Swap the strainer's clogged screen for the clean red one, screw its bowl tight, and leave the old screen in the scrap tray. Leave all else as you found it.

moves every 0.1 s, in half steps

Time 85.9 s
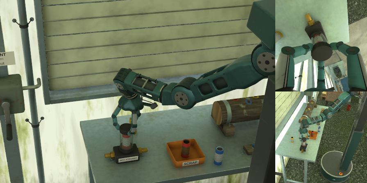C532 R497776619485598486431480430048t500469651i529517651m472516652e548706578

R501500494498622500500
R499500494498620500500
R499500494498622502500
R497500494498622502500
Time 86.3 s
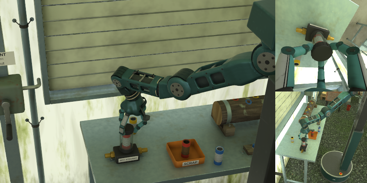C532 R498776619480598502402480506048t500469651i529517651m472516652e545700582

R496500496498622502500
R494500495500620502500
R494500497500620502500
R494500497500622502500
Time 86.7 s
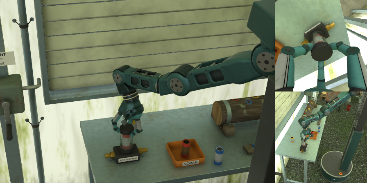C532 R498776618488598517440480577048t500469651i529517651m472516652e545698585

R494500499500622502500
R494500499502622502500
R494500501502622502500
R494500501502622502500
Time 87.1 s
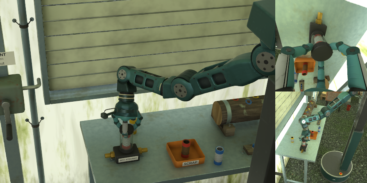C532 R497776618505598520519479596048t500469651i529517651m472516652e549703584

R496500504502622500500
R496500504502620500500
R498500504502620500500
R500500504502622500500
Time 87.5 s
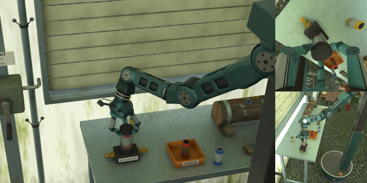C532 R497776618517598512579479557048t500469651i529517651m472516652e553709581

R500500504502622500500
R502500504500618500500
R502500504500602500500
R502500502500580498500
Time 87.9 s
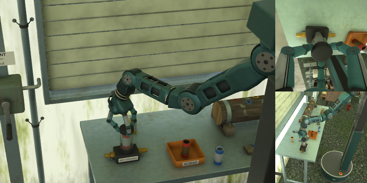C532 R497776619519598493594480472048t500469651i529517651m472516652e555712578

R502498500500546498500
R502498500500518498500
hold
hold
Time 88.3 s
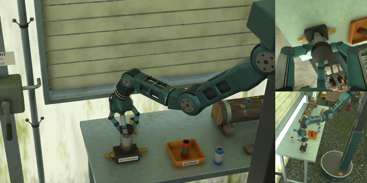C532 R497776619518598490586480453048t500469651i529517652m472516652e555713577

Rt500531485i460478475m540478474
R502496500t500511496i485491494m516491494
R502498500t500499500i500500501m500500501
Rt500499500i501500500m499500500
R502500500500496500500t500499500i501501500m499501500
R500502498500490500500t500499499i501501499m499501499
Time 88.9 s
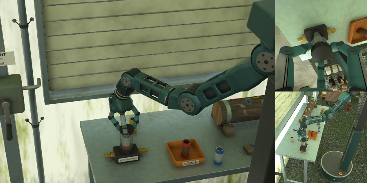C532 R497776619518598490587480454053t500465652i531518652m470517653e555713577

R500502498500472500500t500495500i504502500m495503500
R500500498500448500500t500494500i505503500m494503499
R500500498500418500500t500494501i504502500m496503500
R500500496500394500500t500498501i502501500
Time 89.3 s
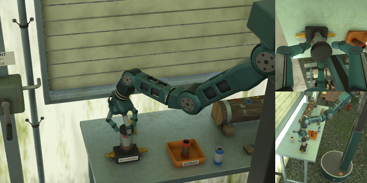C532 R497776619521598497597479486064t500460652i535520652m465520652e555712578

R500498496500382500500
R500498498500380500500
R500500498500380500500
R502500498500380500500
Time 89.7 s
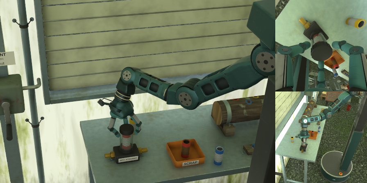C532 R497776618516598514575479562065t500460652i536521652m464521652e553709581

R502500498500378500500
R502498500500378500500
R502500498498380500500
R504500500500380500500
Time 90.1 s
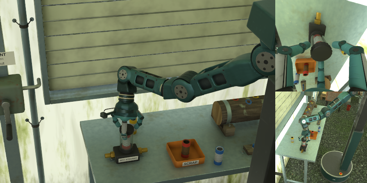C532 R497776618500598521503479598065t500460652i536521652m464521652e548703584

R504498500500380500500
R502498500500380500500
R502498502500380498500
R502500502500378498500
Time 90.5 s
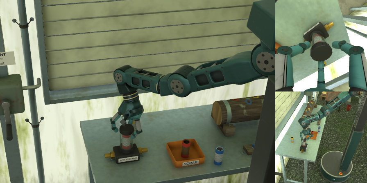C532 R497776619484598514429479567065t500460652i536521652m464521652e545699584

R502500502500378500500
R500500502500380500500
R500500502500380500500
R498498502500380500500
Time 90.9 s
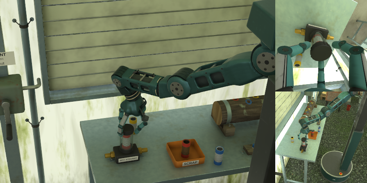C532 R497776619479598498403478490065t500460652i536521652m464521652e545701582

R500500502502378500500
R500500502502378500500
R500502500502380500500
R498500500500380500500
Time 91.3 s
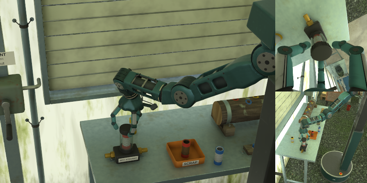C532 R497776619487598483443479420065t500460652i536521652m464521652e549707578

R496500500500380500500
R496500502502380500500
R498502500502380500500
R498500500500382500500
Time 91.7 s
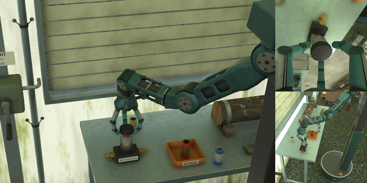C532 R497776619502598479512479403065t500460652i536521652m464521652e552711576

R500500500500398500500
R500498500502420502500
R500500500502454502500
R500500500500482500500
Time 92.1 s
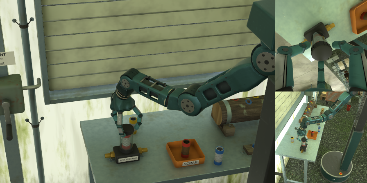C532 R497776619514598486570480432065t500460652i536521652m464521652e554713576

hold
hold
Rt500503500i498499500m502499500
R502500500500502500500t500505500i496498500m504498500
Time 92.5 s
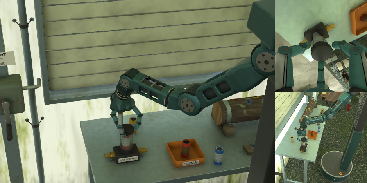C532 R497776619515598486571479433063t500461652i535520652m465520652e554713577

hold
Rt500505500i496498500m504498500
Rt500501500i496498500m504498500
R500502500500504500500t500499500m504498500
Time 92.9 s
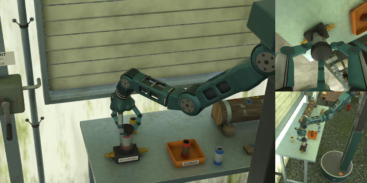C532 R497776619515598486571479432054t500464653i531518652m469518652e554713577

R502502500500522500500t500499500i496498500m504498500
R502502500500548500500t500510497i490494497m510494497
R502500500500580500500t500527489i471483485m530483484
R502500500500604500500t500541479i456475468m545474467
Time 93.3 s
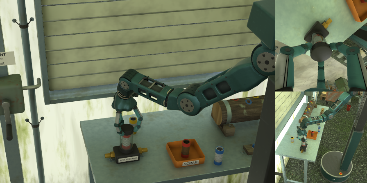C532 R497777619508598481538479410049t500466652i528516651m472516652e554712576

R502500500500616500500t500543475i454473462m548472460
R504498500500618500500t500542476i454473463m547473461
R504498498498618500500m547473462
R502498498498620500500t500541477
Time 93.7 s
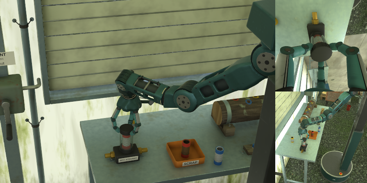C532 R497777619491598481460479411048t500467651i527516651m472516652e550709577

R502498498498620500500
R502498496500618500500
R502498496500618500500
R500498496498618500500
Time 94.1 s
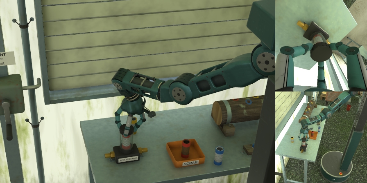C532 R497777619481598493410479461048t500467651i527516651m472516652e546704580

R500498496498618500500
R500498496498618502500
R500498496500618502500
R498498496500618500500
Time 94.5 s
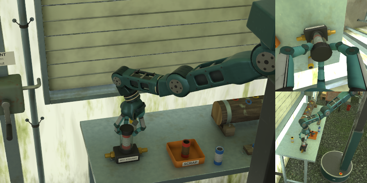C532 R497777618482598511415479549048t500467651i527516651m472516652e544698583

R498498498500618500500
R498498498500618502500
R498498498500618502500
R498498498500620502500
